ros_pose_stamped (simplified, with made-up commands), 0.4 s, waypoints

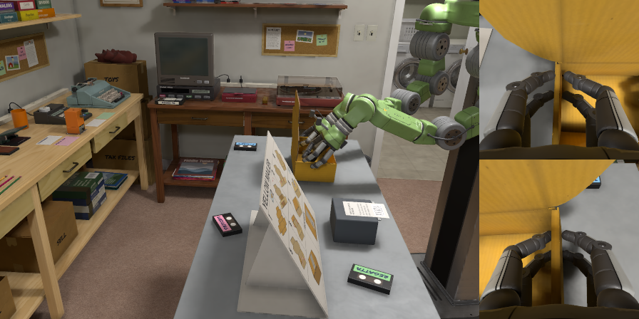R 615 -39 928, 70 -9 -71, -13 -99 1, 10, tips 19 -14 145, 18 12 145, -18 12 144, -18 -14 145. L 634 170 963, 65 -7 -76, -11 -99 -1, 12, tips 19 14 145, 18 -14 146, -18 -15 145, -18 13 145. Base. Camera 962 1431 1522, -6 -91 -40, -100 6 1
right_pose: {position: {x: 0.6149, y: -0.0391, z: 0.9284}, orientation: {x: 0.923, y: -0.058, z: 0.379, w: 0.027}}
right_gripper: {position: 0.0103}
right_thumb: {thumb_x: 0.0187, thumb_y: -0.0143, thumb_z: 0.1445}
right_index: {index_x: 0.0184, index_y: 0.0119, index_z: 0.1449}
right_middle: {middle_x: -0.0184, middle_y: 0.0123, middle_z: 0.1445}
right_ring: {ring_x: -0.0184, ring_y: -0.0141, ring_z: 0.1450}
left_pose: {position: {x: 0.6339, y: 0.1703, z: 0.9631}, orientation: {x: 0.937, y: -0.053, z: 0.345, w: 0.016}}
left_gripper: {position: 0.0122}
left_thumb: {thumb_x: 0.0186, thumb_y: 0.0142, thumb_z: 0.1446}
left_index: {index_x: 0.0184, index_y: -0.0140, index_z: 0.1461}
left_middle: {middle_x: -0.0184, middle_y: -0.0147, middle_z: 0.1448}
left_ring: {ring_x: -0.0184, ring_y: 0.0133, ring_z: 0.1448}
base: {forward: 0.0000, left: 0.0000, turn_left: 0.000}

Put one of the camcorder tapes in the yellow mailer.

right_pose: {position: {x: 0.5977, y: -0.0529, z: 0.9944}, orientation: {x: 0.948, y: -0.078, z: 0.307, w: 0.020}}
right_gripper: {position: 0.0340}
right_thumb: {thumb_x: 0.0187, thumb_y: -0.0274, thumb_z: 0.1463}
right_index: {index_x: 0.0184, index_y: 0.0272, index_z: 0.1467}
right_middle: {middle_x: -0.0184, middle_y: 0.0266, middle_z: 0.1465}
right_ring: {ring_x: -0.0184, ring_y: -0.0265, ring_z: 0.1468}
left_pose: {position: {x: 0.6009, y: 0.1317, z: 1.0032}, orientation: {x: 0.923, y: -0.273, z: 0.268, w: -0.050}}
left_gripper: {position: 0.0505}
left_thumb: {thumb_x: 0.0186, thumb_y: 0.0359, thumb_z: 0.1468}
left_index: {index_x: 0.0184, index_y: -0.0358, index_z: 0.1471}
left_middle: {middle_x: -0.0184, middle_y: -0.0365, middle_z: 0.1469}
left_ring: {ring_x: -0.0184, ring_y: 0.0350, ring_z: 0.1470}
base: {forward: 0.0001, left: -0.0002, turn_left: -0.001}
